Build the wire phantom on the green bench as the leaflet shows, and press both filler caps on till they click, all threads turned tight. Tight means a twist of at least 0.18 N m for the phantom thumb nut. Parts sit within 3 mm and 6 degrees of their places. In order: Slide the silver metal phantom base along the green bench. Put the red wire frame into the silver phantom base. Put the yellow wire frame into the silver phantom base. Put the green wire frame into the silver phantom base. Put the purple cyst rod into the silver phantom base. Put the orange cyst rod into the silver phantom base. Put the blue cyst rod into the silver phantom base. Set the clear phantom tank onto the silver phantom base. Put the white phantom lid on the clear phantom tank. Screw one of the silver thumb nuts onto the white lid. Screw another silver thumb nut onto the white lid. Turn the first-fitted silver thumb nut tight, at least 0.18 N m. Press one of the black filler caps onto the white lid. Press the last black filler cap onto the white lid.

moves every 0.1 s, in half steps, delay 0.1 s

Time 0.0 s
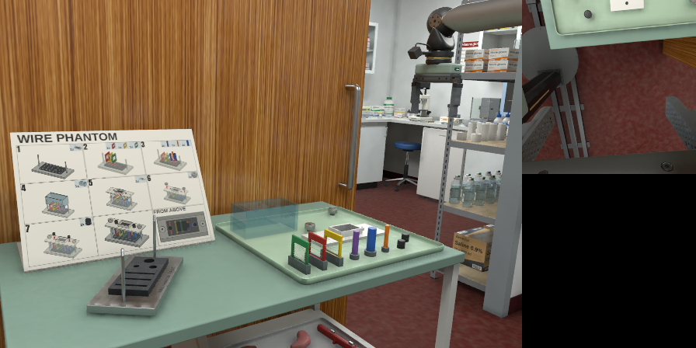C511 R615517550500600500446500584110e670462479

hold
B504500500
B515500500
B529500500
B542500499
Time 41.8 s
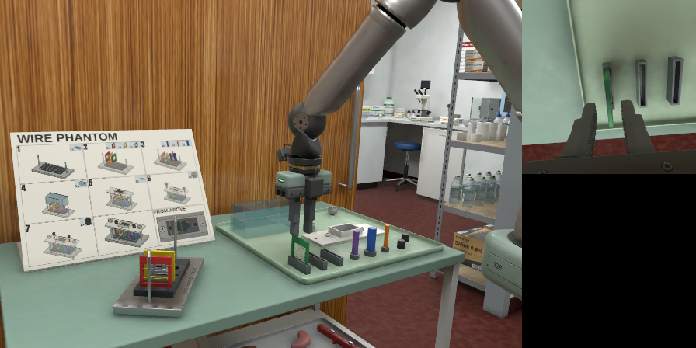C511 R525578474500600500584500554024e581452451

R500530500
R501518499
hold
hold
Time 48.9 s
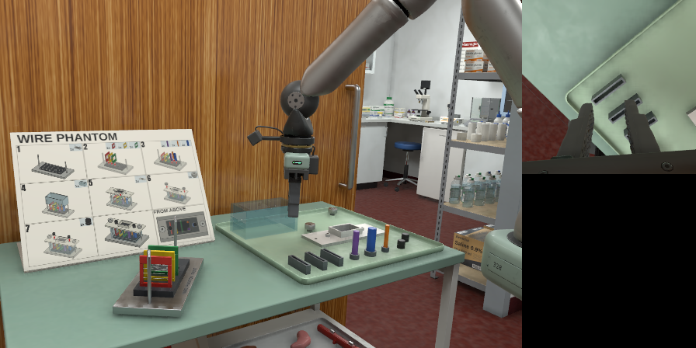C511 R525567477499600500503500600030e591446458

R594506542
R592512543
R588518542
R582526537
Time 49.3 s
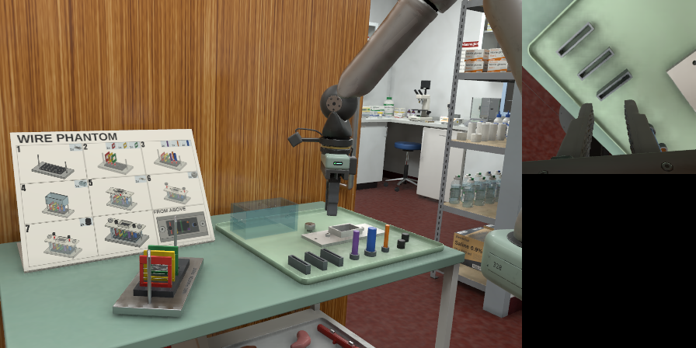C511 R544568486499600500503500600030e599442460

R561532526
R532532515
R512522505
R504510502
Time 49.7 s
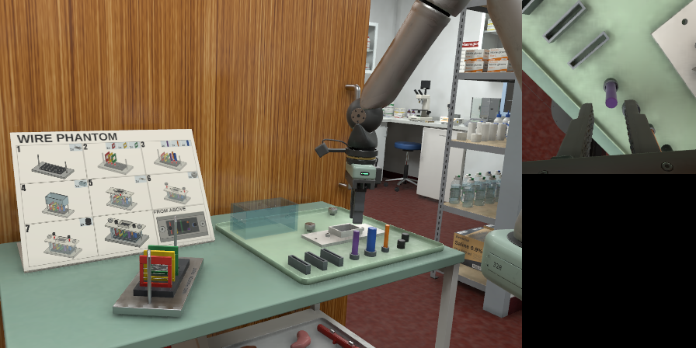C511 R557575492500600500503500600030e601442464

hold
hold
hold
R500510500
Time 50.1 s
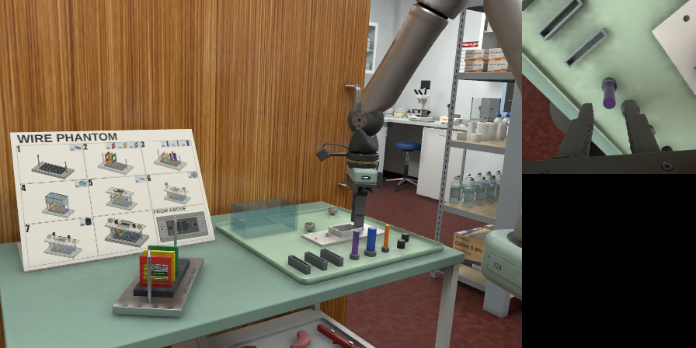C511 R557576492500600500503500600030e600442465

R500520500
R499530501
R500532500
R500528500
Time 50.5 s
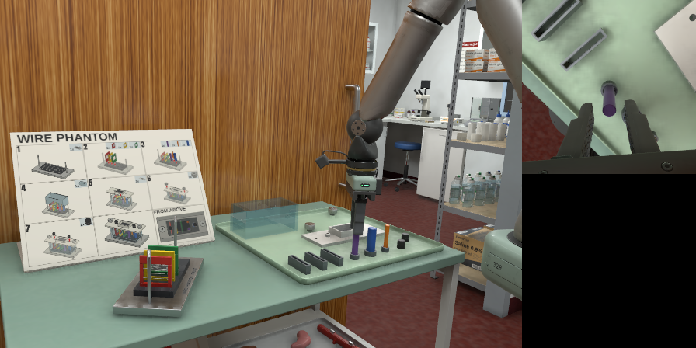C511 R557581492500600500503500600030e597444466

R500520500
R500510500
hold
hold
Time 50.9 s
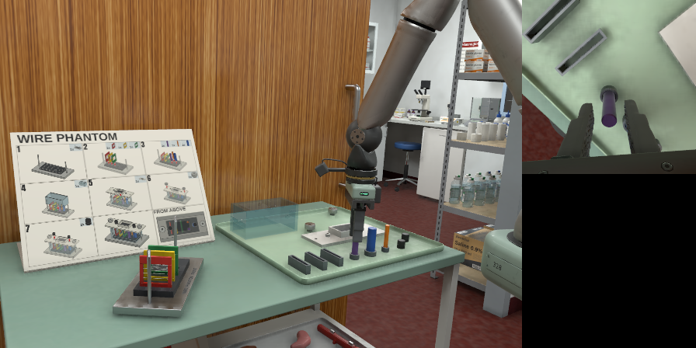C511 R557585492500600500503500600030e594447468

R500500500500500500470
hold
hold
hold
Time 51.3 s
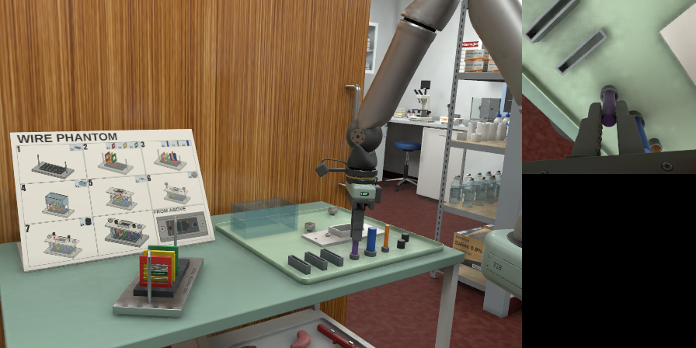C511 R557585492500600500503500600013e594447468

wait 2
R500482500
R497460500
R493434498
R483416493
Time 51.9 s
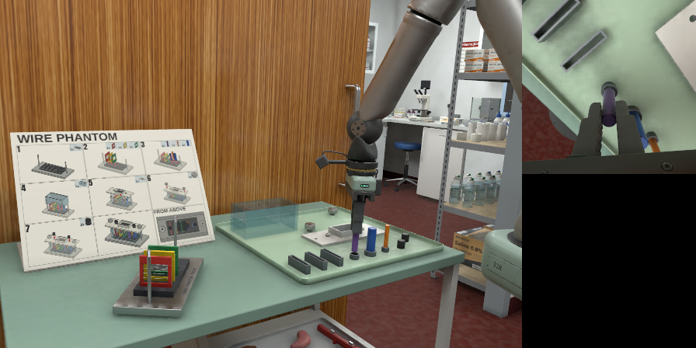C511 R557576492500600500503500600013e600443465

R461416484
R438428475
R418450469
R407472465
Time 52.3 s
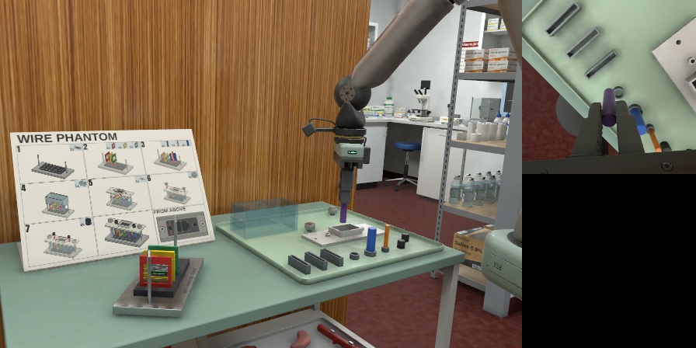C511 R544560487500600500503500600013e604440458

R402492462
R400504460
R400508460
R402512462
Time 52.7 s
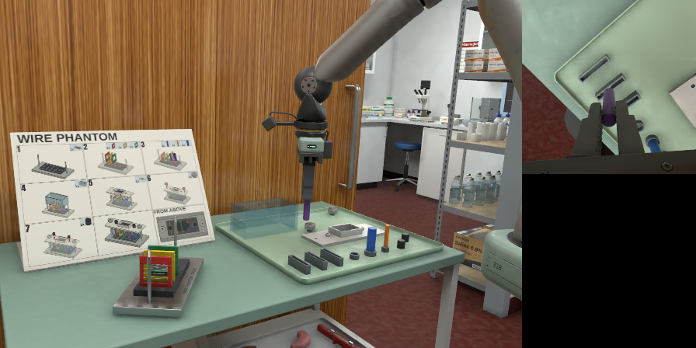C511 R525560479501600500503500600013e594444458

R402514462
R402514462e435546499
R402514462
R402514462
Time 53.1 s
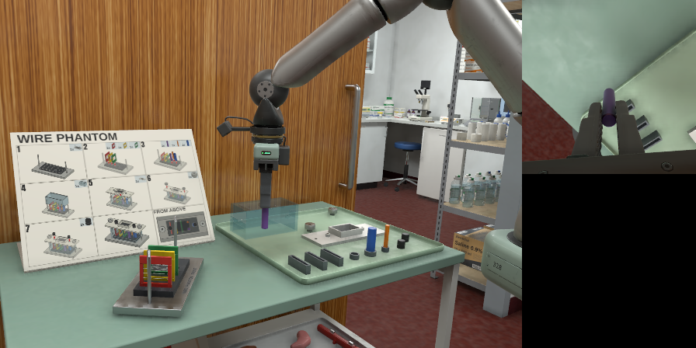C511 R503562471501600500503500600013e579454456

R400514460
R402516462
R403520463
R406524464
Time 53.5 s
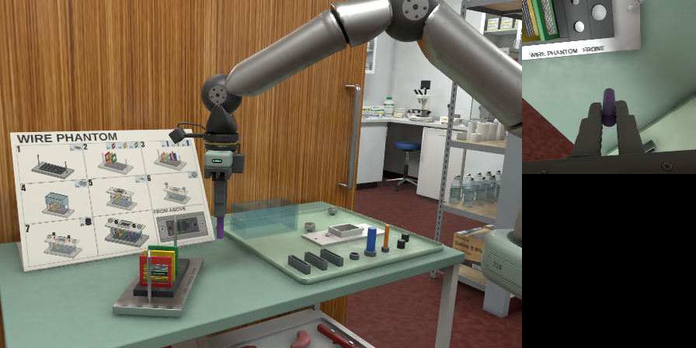C511 R481566462501600500503500600013e564468453

R414530467
R429538472
R458538484
R485532495
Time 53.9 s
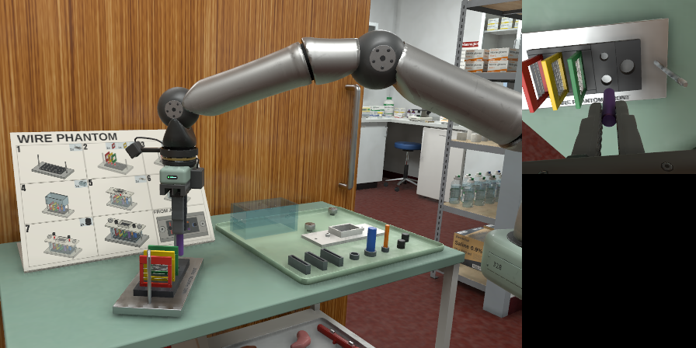C511 R463574455501600500503500600013e550492450

R497516500
R499504501
hold
hold
R500504500500498500500
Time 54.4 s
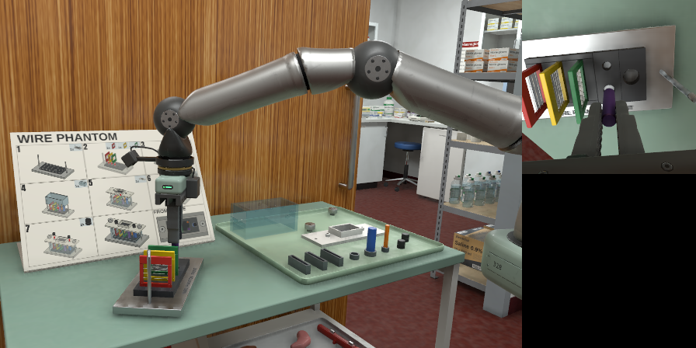C511 R463576455500600500503500600013e550493450

R500508500
R500510500
R500510500
R500512500
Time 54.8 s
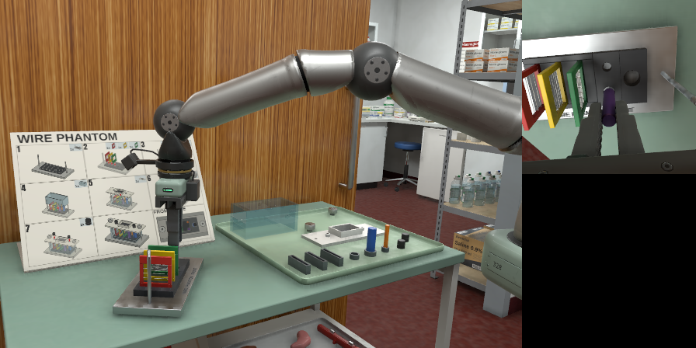C511 R462578455500600500502500600013e549494450

R500512500
R500512500
R500512500
R500508500
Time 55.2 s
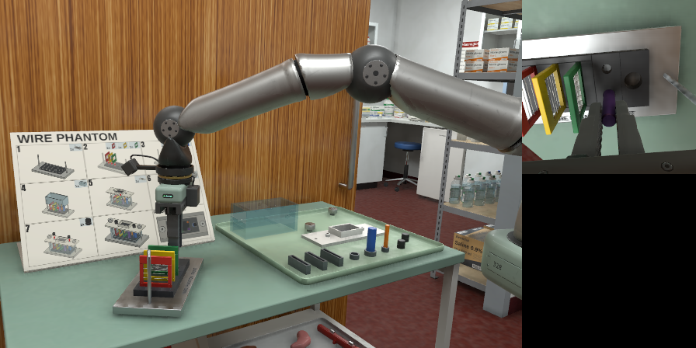C511 R462581455500600500502500600013e549495450

R500504500
hold
hold
R500502500500500500510
R500502500500500500508
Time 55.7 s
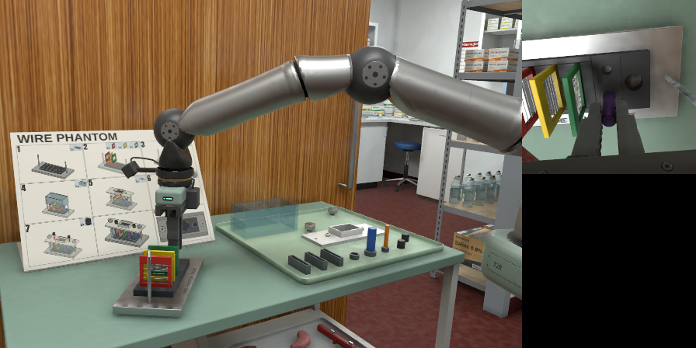C511 R462582455500600500502500600022e549496450

hold
hold
R500496500
R500482500
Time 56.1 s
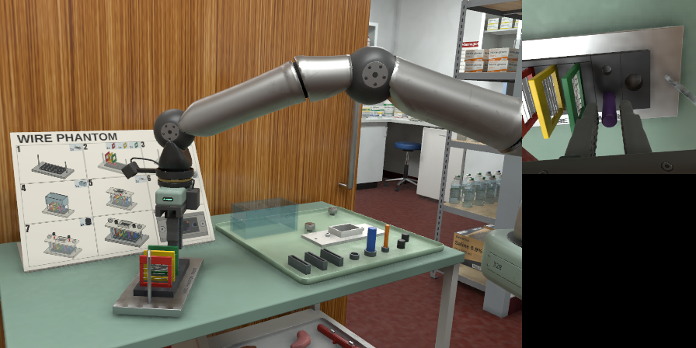C511 R462582455500600500502500600021e549496450

R503462500
R508438503
R521422508500500500505
R543424518
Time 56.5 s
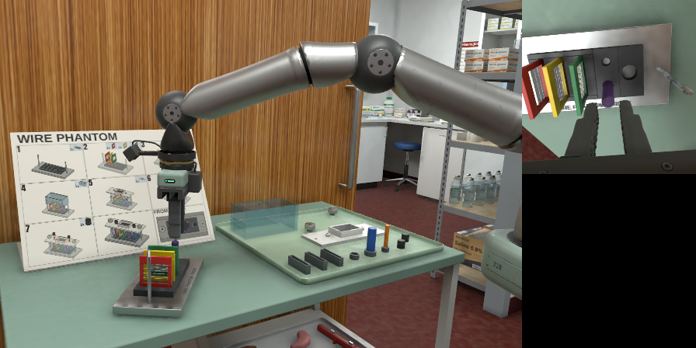C511 R464571455500600500502500600021e551491450

R566436529
R583458536
R591478539
R594494539
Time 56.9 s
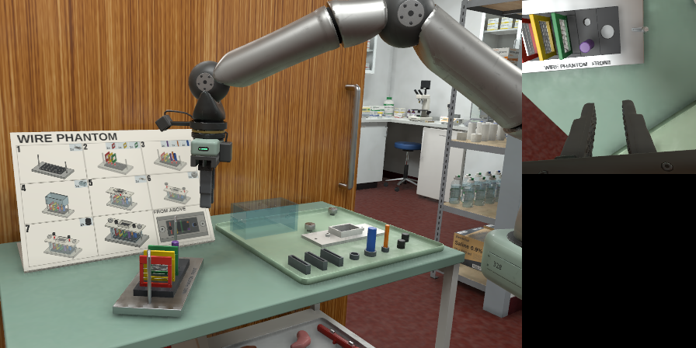C511 R479559462499600500502500600026e562471452

R595504544
R594508542
R595510541
R595512541
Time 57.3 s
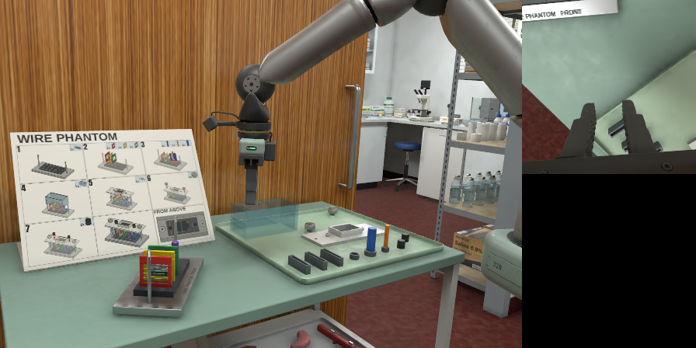C511 R501560471499600500502500600026e576456456

R593512541
R593510541
R595510541
R595510541
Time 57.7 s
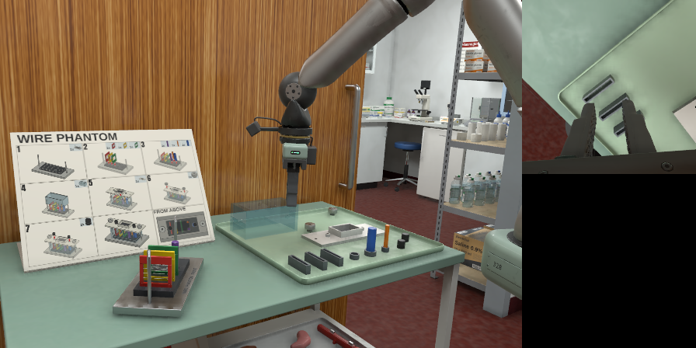C511 R522563481499600500502500600026e588448459

R594510542
R594510542
R595512541
R595512541
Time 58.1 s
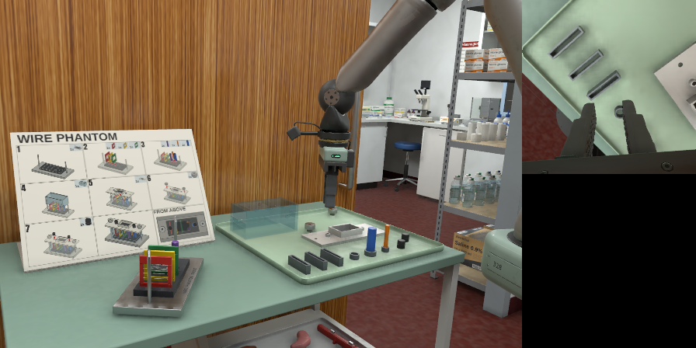C511 R546566491499600500502500600026e601441462

R594512542
R593516541
R591520539
R586524536
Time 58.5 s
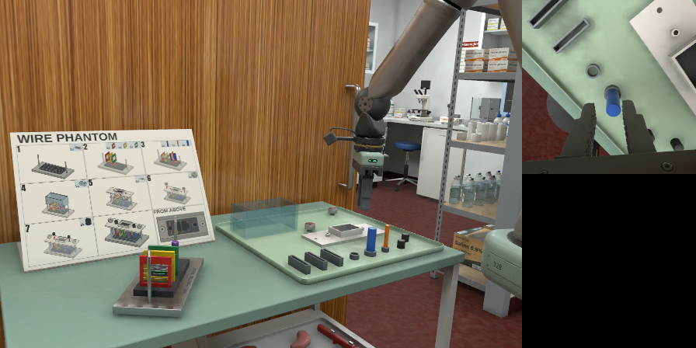C511 R564569499499600500502500600026e608439464

R575528532
R550530523
R526526511
R508514503
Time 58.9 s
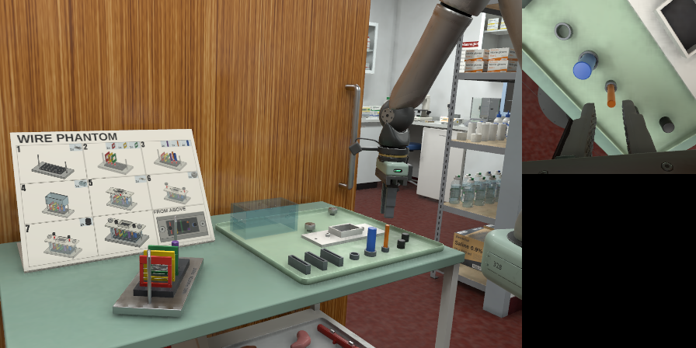C511 R578575505500600500502500600026e611440470

R501504501
hold
hold
R500510500
R500522500
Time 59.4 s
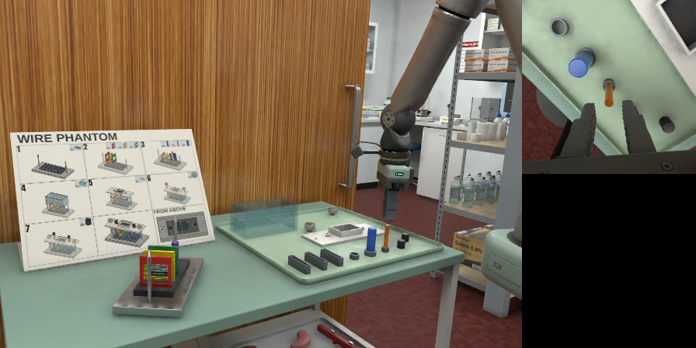C511 R579576506500600500502500600026e610440470

R500530500
R500532500
R500528500
R500520500
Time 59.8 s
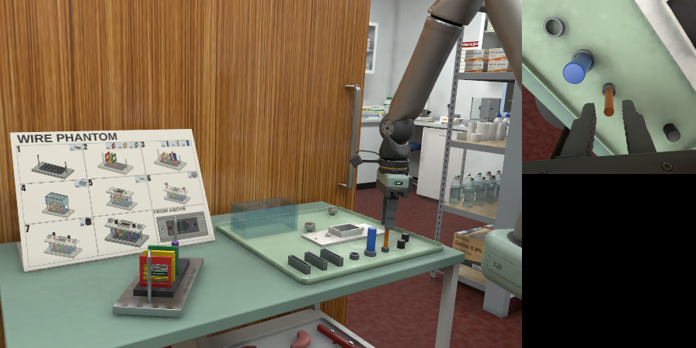C511 R579583506500600500502500600026e605444475

R500510500
hold
hold
R500500500500500500474
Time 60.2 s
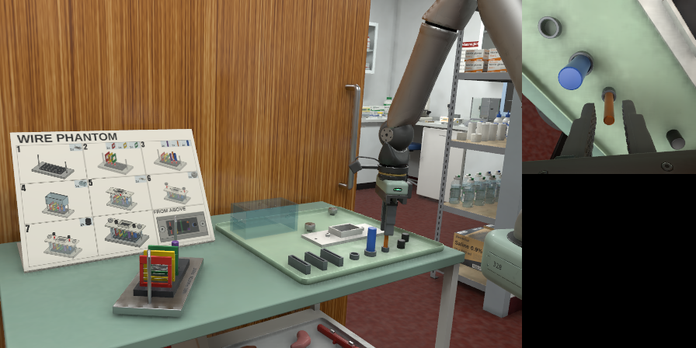C511 R578585506500600500502500600026e604444476

hold
hold
hold
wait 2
R500482500
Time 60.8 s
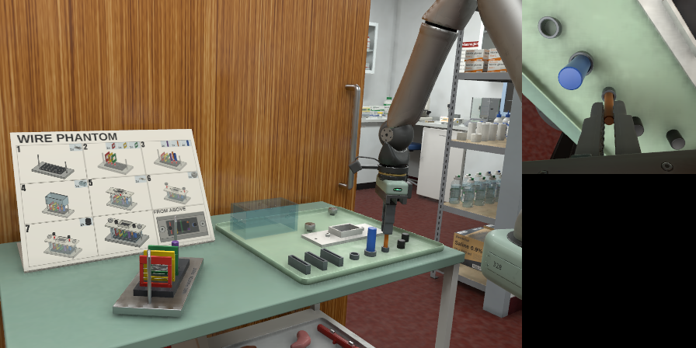C511 R578585506500600500502500600009e604444476

R500460500
R495434497
R488414495
R474408489
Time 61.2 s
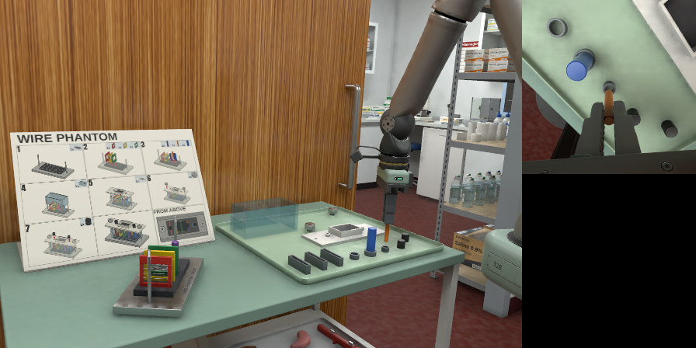C511 R578576505500600500502500600009e610440470

R454412482
R435426475
R421442469
R411464464
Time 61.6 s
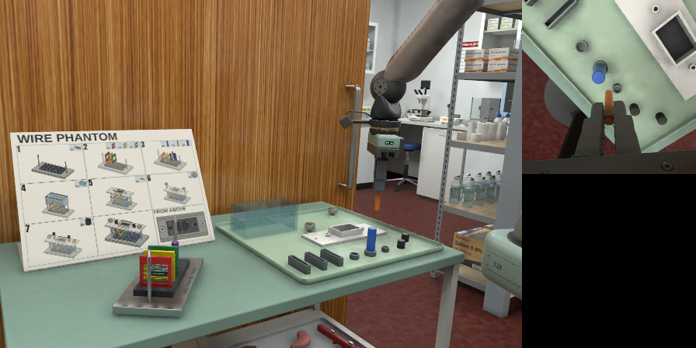C511 R568557502500600500502500600009e618435459

R404478462
R402490462
R400496460
R402498459
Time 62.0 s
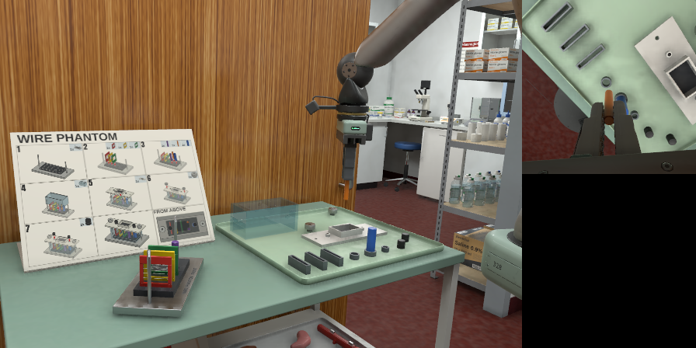C511 R545551492500600500502500600009e608438459

R402500459
R402500462
R402500462e440532508
R402500459
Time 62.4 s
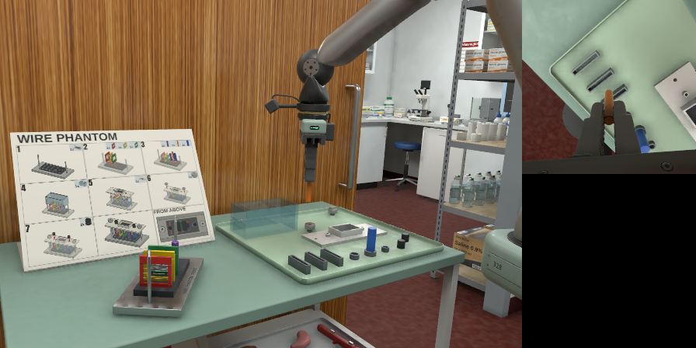C511 R526551484500600500502500600009e597443459

R402498462
R402498462
R403500461
R403500461
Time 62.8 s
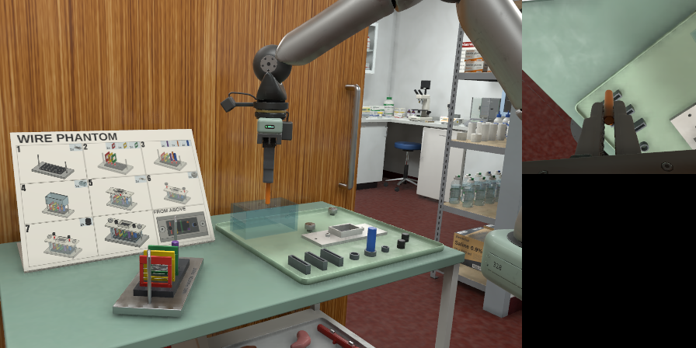C511 R504550475500600500502500600009e583451459

R402500459
R402502462
R402508462
R404518462
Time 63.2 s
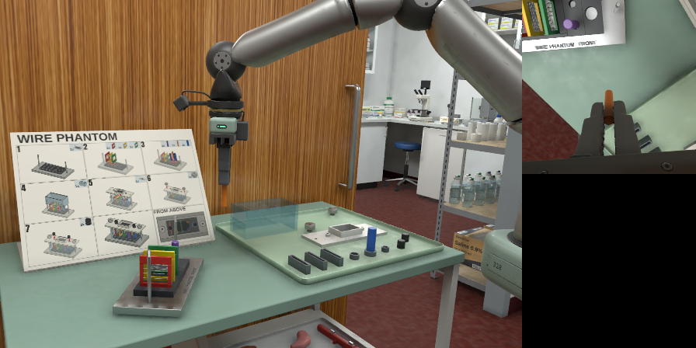C511 R482550466500600500502500600009e567465456

R407530462
R418546469
R431562473
R451574482
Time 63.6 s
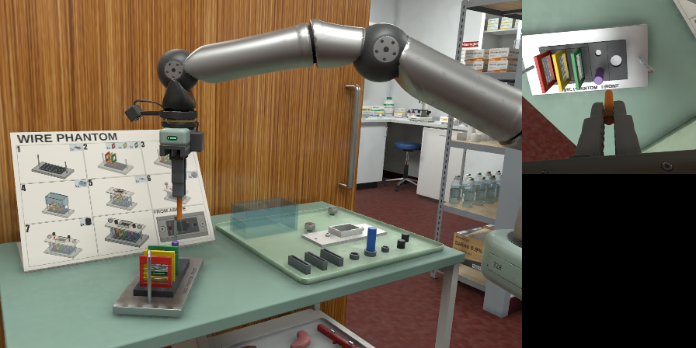C511 R462557458501600500502500600009e551489452

R469584490
R485568495
R493546498
R500522500
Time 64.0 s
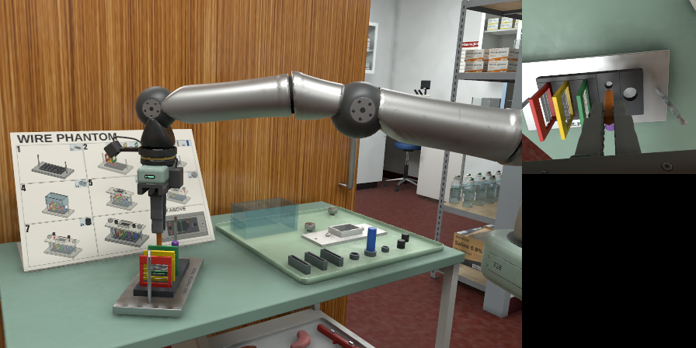C511 R454573455500600500502500600009e545511450

hold
hold
hold
R500504500
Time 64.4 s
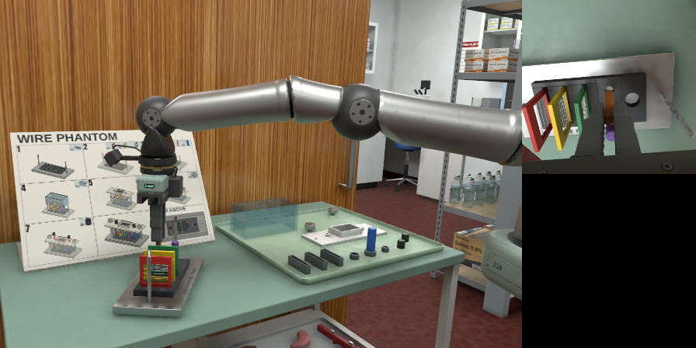C511 R454576455500600500502500600009e545512450

R500508500
R500512500
R500512500
R500510500
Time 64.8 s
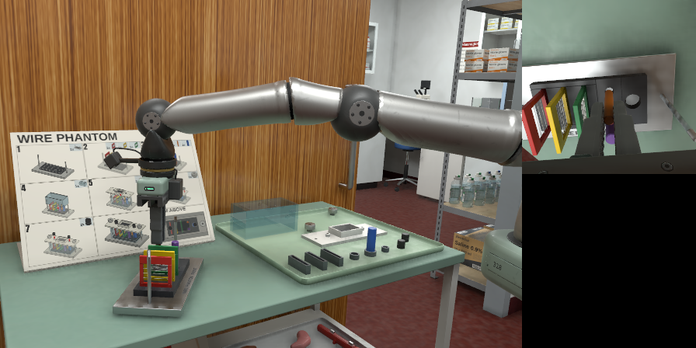C511 R454578455500600500502500600009e545512450

R500510500
R500512500
R500512500
R500508500
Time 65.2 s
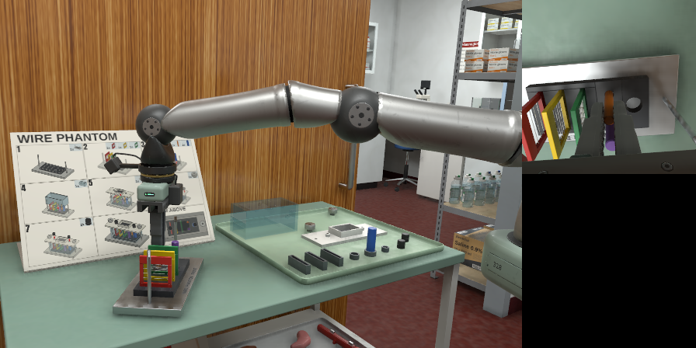C511 R454581455500600500502500600009e544513450

R500504500
R500502500
hold
hold
R499502501500500500510
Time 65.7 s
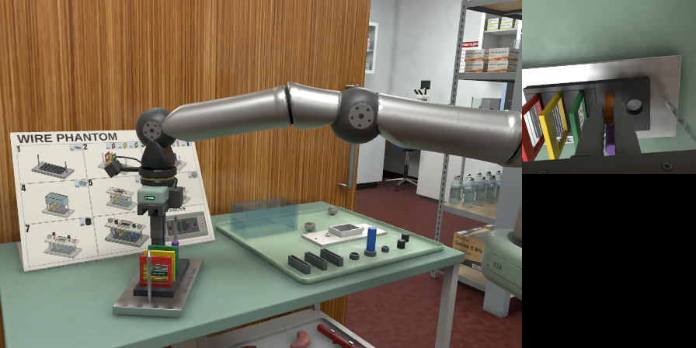C511 R454582455500600500502500600009e544513450

R499502501500500500508
hold
hold
R501490499
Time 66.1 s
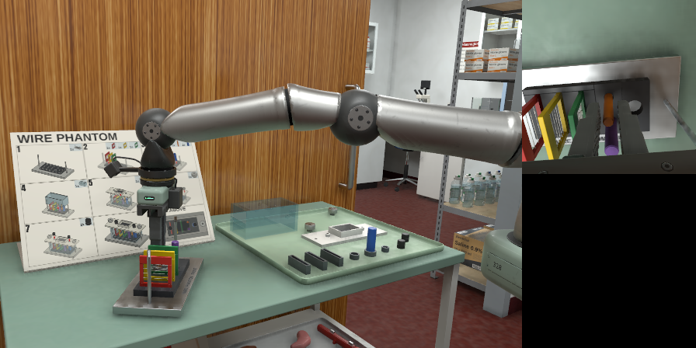C511 R454582455500600500502500600017e544514450

R500474500
R504452502
R511430503
R525424510500502500519
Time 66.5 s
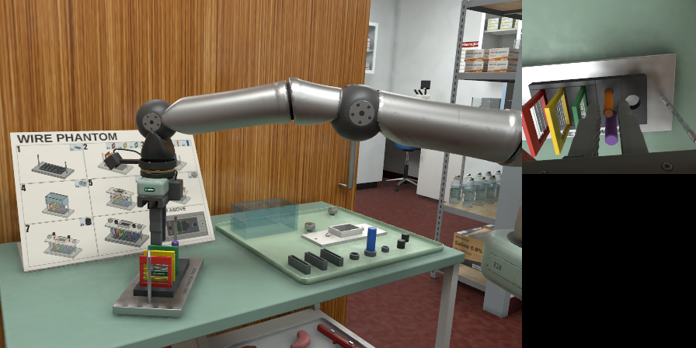C511 R455576455500600500502500600017e545510450

R544436517
R561448523499502499500
R578462530499504499500
R589480533500504500500
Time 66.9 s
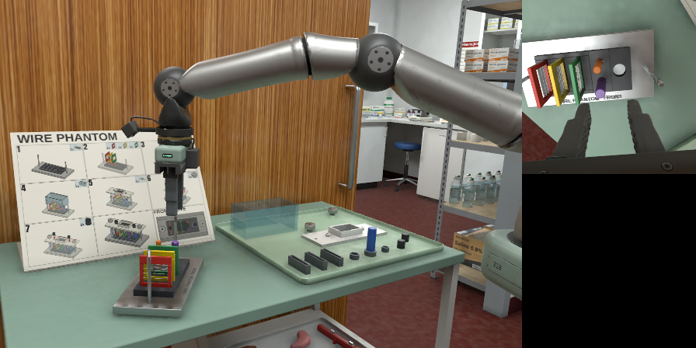C511 R464562459500600500503500600036e553487453

R594494536
R596502535500502497500
R593510535500504497500
R594512534500504500500
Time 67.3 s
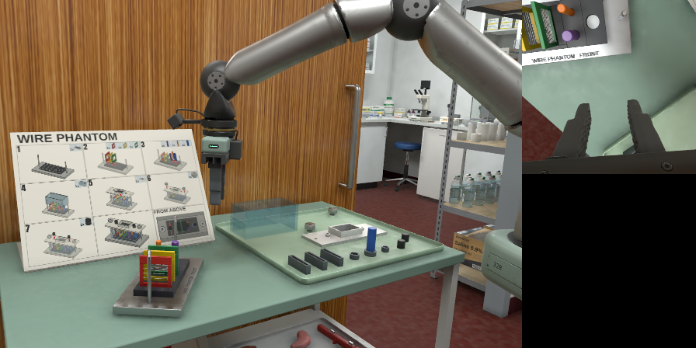C511 R484559467500600500506500600036e567466456

R596510535500504500500
R594510536
R593512535500504497500
R593512535
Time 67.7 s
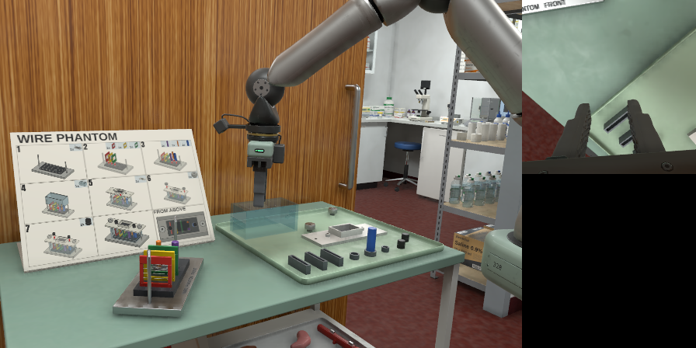C511 R505562475499600500508500600036e580454459

R593510535499504499500
R594510536
R593510538500502500500
R593512535500504500500
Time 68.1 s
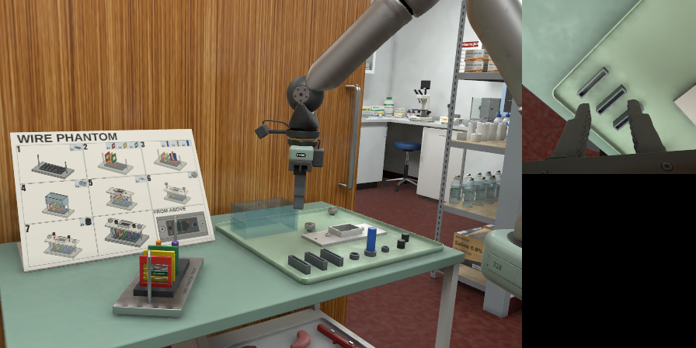C511 R526564483500600500511500599036e591446461

R593512535
R593512535501504499500
R591516536
R590520535499502499500
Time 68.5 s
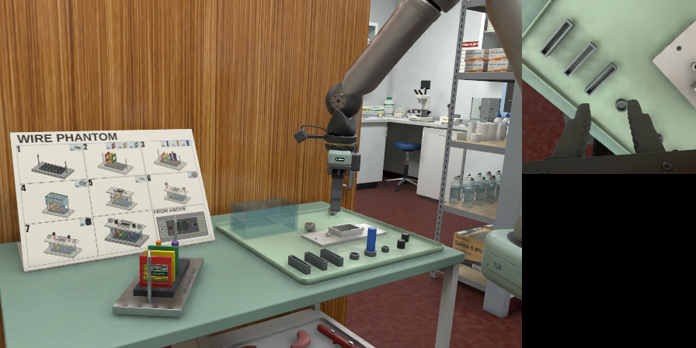C511 R549568492499600500514500599036e604441463

R582526531499504499500
R569530527
R544528517
R524524508
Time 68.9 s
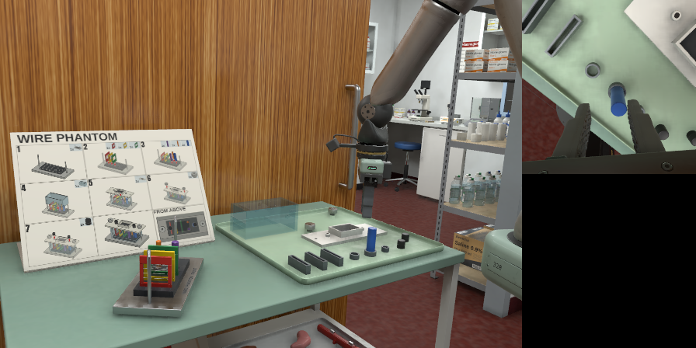C511 R565573498500600500516500599036e607440466

R508514503
hold
hold
R499502499
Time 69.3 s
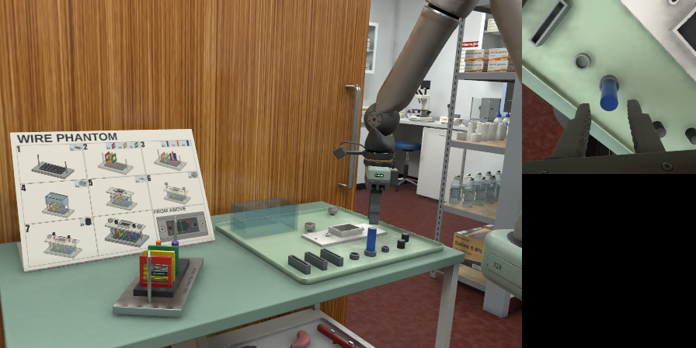C511 R568576499500600500516500599036e606441468

R500510500
R500520500
R500528500
R500532500
